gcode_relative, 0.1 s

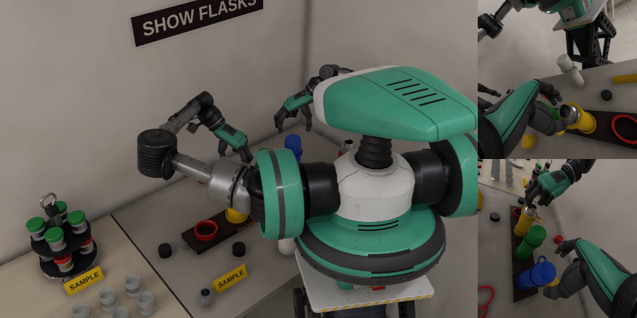R 541 36 272, 0 0 -100, 16 99 0, 77, tips 15 1 124, 24 92 126, 6 93 125, -10 40 66, -22 39 59. L 420 252 236, -5 -1 -100, 48 88 -3, 39, tips 15 -18 125, 24 -72 126, 6 -71 125, -10 -42 57, -22 -41 51. Base. Camera -723 358 1116, 80 -8 -60, -13 -99 -3

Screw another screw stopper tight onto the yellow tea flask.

T2 G91 G1 X0.0 Y0.2 Z5.7 A0.8 B-0.4 C0.0 S57.1
T2 M100 (ring) 0.1 -0.3 1.3
